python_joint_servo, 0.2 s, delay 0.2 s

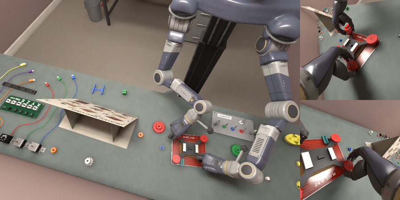R joints -1 32 -50 84 -14 -102 82, 497 -51 46, 0 0 -100, 77 -63 0, 38, tips 17 20 124, 24 73 125, 6 73 126, -10 43 56, -22 42 51. L joints 20 68 -77 34 104 -78 -93, 586 123 46, 1 0 -100, 17 99 0, 37, tips 15 -21 124, 24 -73 125, 6 -73 126, -10 -43 56, -22 -41 51. Torso joints 622. Base. Camera 789 -143 921, -45 -12 -88, -32 95 3
right.servo_j([-0.016, 0.557, -0.865, 1.466, -0.241, -1.786, 1.438])
right.gripper.move(0.038)
right.move_thumb(0.017, 0.020, 0.124)
right.move_index(0.024, 0.073, 0.125)
right.move_middle(0.006, 0.073, 0.126)
right.move_ring(-0.010, 0.043, 0.056)
right.move_little(-0.022, 0.042, 0.051)
left.servo_j([0.347, 1.183, -1.338, 0.601, 1.821, -1.364, -1.629])
left.gripper.move(0.037)
left.move_thumb(0.015, -0.021, 0.124)
left.move_index(0.024, -0.073, 0.125)
left.move_middle(0.006, -0.073, 0.126)
left.move_ring(-0.010, -0.043, 0.056)
left.move_little(-0.022, -0.041, 0.051)
torso.move(0.622)
base.move(0.000, 0.000, 0.000)

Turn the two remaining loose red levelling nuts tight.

right.servo_j([0.227, 0.468, -0.992, 1.624, -0.157, -1.534, 1.009])
right.gripper.move(0.045)
right.move_thumb(0.016, 0.017, 0.124)
right.move_index(0.024, 0.076, 0.125)
right.move_middle(0.006, 0.077, 0.125)
right.move_ring(-0.011, 0.043, 0.055)
left.servo_j([0.555, 1.127, -1.432, 0.956, 1.693, -1.058, -1.087])
left.gripper.move(0.048)
left.move_thumb(0.015, -0.016, 0.124)
left.move_index(0.025, -0.078, 0.125)
left.move_middle(0.006, -0.079, 0.126)
left.move_ring(-0.010, -0.041, 0.059)
left.move_little(-0.022, -0.040, 0.054)
